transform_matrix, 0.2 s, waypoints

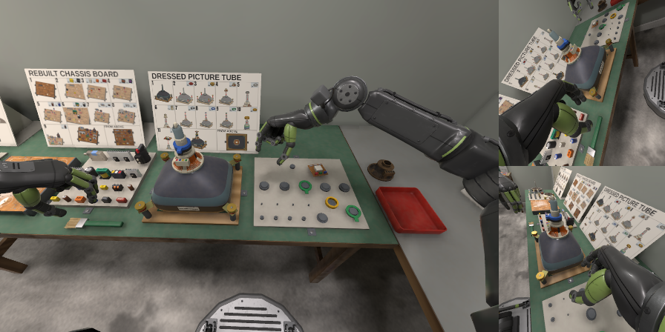R 465 -39 182, -37 34 -87, 66 75 1, 38, tips 15 10 124, 15 83 125, 7 44 74, -9 40 66, -21 39 59. L 305 389 169, 1 1 -100, -70 71 0, 41, tips 15 -19 124, 24 -75 125, 7 -75 125, -10 -40 66, -22 -40 59. Base. Head 2 47. Camera 100 4 524, 68 2 -73, 3 -100 0
right matrix: -0.649 0.664 -0.370 0.465 0.572 0.747 0.338 -0.039 0.501 0.007 -0.865 0.182; gripper: 0.038; thumb: 0.015 0.010 0.124; index: 0.015 0.083 0.125; middle: 0.007 0.044 0.074; ring: -0.009 0.040 0.066; little: -0.021 0.039 0.059
left matrix: -0.713 -0.701 0.009 0.305 -0.701 0.713 0.006 0.389 -0.010 -0.002 -1.000 0.169; gripper: 0.041; thumb: 0.015 -0.019 0.124; index: 0.024 -0.075 0.125; middle: 0.007 -0.075 0.125; ring: -0.010 -0.040 0.066; little: -0.022 -0.040 0.059
base: 0.000 0.000 0.000
head: 0.031 0.821

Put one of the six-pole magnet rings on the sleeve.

right matrix: -0.645 0.666 -0.375 0.454 0.574 0.746 0.338 -0.088 0.505 0.003 -0.863 0.167; ring: -0.010 0.040 0.065
left matrix: -0.724 -0.690 0.005 0.305 -0.690 0.724 0.006 0.390 -0.008 0.001 -1.000 0.169; ring: -0.010 -0.041 0.065
head: 0.023 0.821
